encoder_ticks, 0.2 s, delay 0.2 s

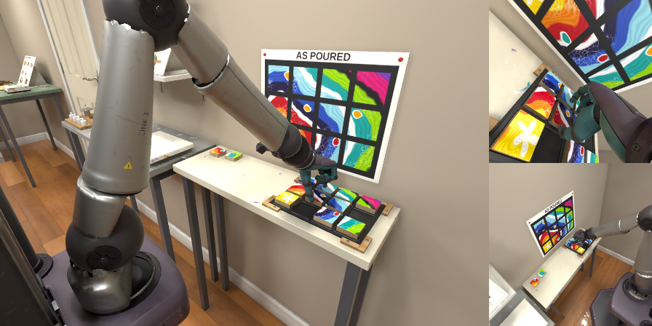R joints 26 21 13 114 67 -2 -88, 564 -121 39, 15 -20 -97, 99 2 15, 37, tips 15 11 124, 15 83 125, 7 43 74, -10 40 66, -22 39 59. Torso joints 565. Base. Camera -20 -402 437, 64 62 -45, 69 -73 -2
2348,2282,2198,3342,2814,2030,1047,37,15,11,124,15,83,125,7,43,74,-10,40,66,-22,39,59,565,0,0,2048

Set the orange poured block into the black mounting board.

2173,2251,2004,3325,2791,2176,1042,37,15,11,124,15,83,125,7,43,74,-10,40,66,-22,39,60,565,0,0,2048
